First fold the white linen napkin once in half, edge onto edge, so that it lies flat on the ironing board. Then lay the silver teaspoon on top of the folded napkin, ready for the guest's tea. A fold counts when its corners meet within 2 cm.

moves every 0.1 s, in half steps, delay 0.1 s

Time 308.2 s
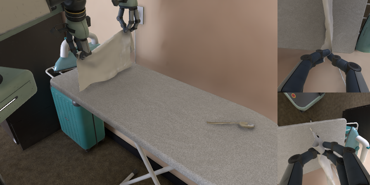C534 R449574422487595529432470567000t500487642i512505641m488497645e441520384 L489567473501600495424504565000t500517643i512508642m488493641e472512459

R561532458491498509500 L565534455514500507500
R564544452491498509500 L571548447515500506500
R562552451492500507500 L573562444515502506500
R558558451493500505500 L568572444513502505500
R554560454493500505500 L565576446509502505500
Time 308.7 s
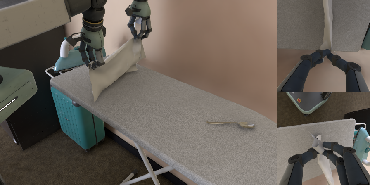C534 R462582413481596523433471568000t500487642i512505641m488497645e457528381 L503576464495600505424493565000t500517643i512508642m488493641e488521444

R552564457494498503500 L564578448507500504500
R549564458494498503500 L564578448507500504500
R549564458494498503500 L562580447510500503500
R549562458493500505500 L562578447510500503500
R548560460493500505500 L560574450512500504500
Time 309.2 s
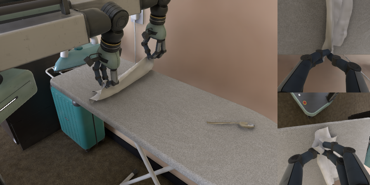C534 R472595406478596519433472568000t500487642i512505641m488497645e466537378 L516592454492599511425487564000t500517643i512508642m488493641e499533435

R545552463492500507500 L556562455512500507500
R542544463490498506500t500513494i500501501m500485492 L548550460514502507500i500511494
R537532468t500508496i500504502m500494495 L539532464t500488496i500502498m500497502
R533522472t500499501i500510504m500510500 L534522470506500501500t500497500i500485503m500491504
R529512475t500492503i500514505m500521501 L529510475503500499500t500504502i500477504m500488505
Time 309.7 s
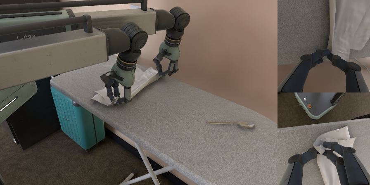C534 R482607397474596512433473570000t500488642i512507642m488498645e479547374 L528606444488597520426477563000t500516643i512506642m488492642e513546422

R529506475t500490504m500522502 L529506475t500507503i500477504m500490504
R530502473 L529502475i500482502m500494502
R530498473t500497501m500507501 L530500473t500503501i500491501
R529498475 L530498473
R532496474 L530496473
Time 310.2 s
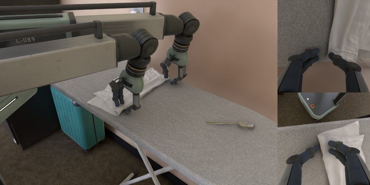C534 R488608392474596512433473570024t500479646i512520646m488521647e483548371 L534608440488597521426477563024t500521646i512480647m488480646e518547418

R531496476 L529494475
R529492475 L529490475
R528480477 L528480477
R526466477 L526466477
R521444482 L521444482
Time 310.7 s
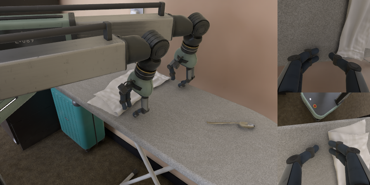C534 R495607387474596512434473570025t500479646i512520646m488521647e489548367 L541607434488597521426477563025t500522646i512479647m488480646e524546414

R514424487 L512424486
R503410495 L503412495
R495410502 L495412502
R491424504 L493424505
R491442504 L493442505
